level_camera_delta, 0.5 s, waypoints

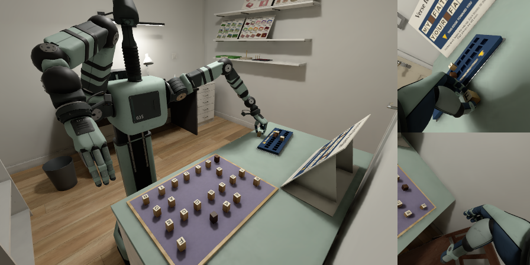R -222 258 342, 0 100 0, 67 0 -74, 81, tips 13 -10 103, 18 89 104, 3 90 105, -11 90 102. L 386 530 1054, 0 100 1, -78 -1 62, 13, tips 13 -22 104, 13 -58 105, 5 -36 62, -9 -34 55. Base. Camera 561, 0 45 89, 100 1 0

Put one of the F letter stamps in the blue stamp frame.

R499500500500500500500 L499505500500500500487t500492498i500508499m500500499r501500499 B500500500
